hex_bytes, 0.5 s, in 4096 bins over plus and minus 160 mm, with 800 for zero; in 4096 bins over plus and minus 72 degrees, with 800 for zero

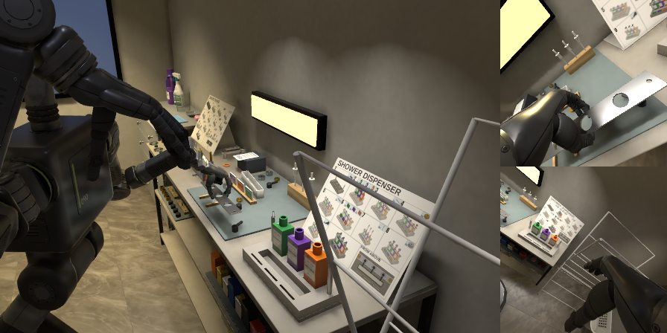R -160 187 483, 0 100 0, 90 0 43, 96, tips 15 -12 123, 21 106 124, 4 106 125, -13 107 122, -28 104 102. L -133 629 1286, 0 100 0, -90 0 -44, 38, tips 15 -21 124, 24 -74 125, 6 -74 125, -10 -43 56, -22 -42 51. Base. Camera 736, -1 37 93, 100 2 0

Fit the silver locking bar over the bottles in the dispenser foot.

7F9808803800800800000800800800800800800800800800800800800800800800DC47B16328047FC7EFC157F780D8078008008008067FF80D800800800800800800800800800
